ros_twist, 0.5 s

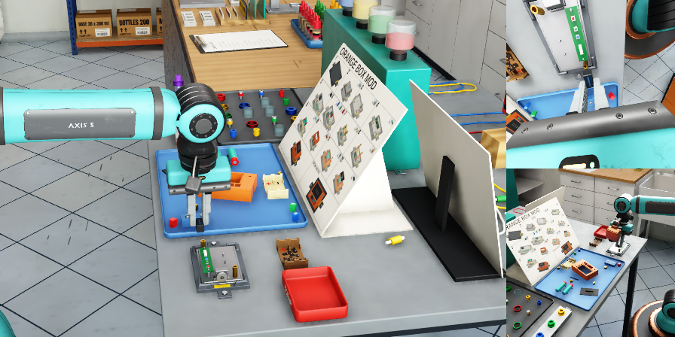R 402 84 72, -1 12 -99, -100 -8 0, 13. Camera 354 -1066 756, 11 89 -45, 99 -12 1

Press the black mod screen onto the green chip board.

twist: {linear: {x: 0.009, y: -0.050, z: -0.035}, angular: {x: 0.00, y: -0.01, z: -0.03}}
gripper: {position: 0.000}
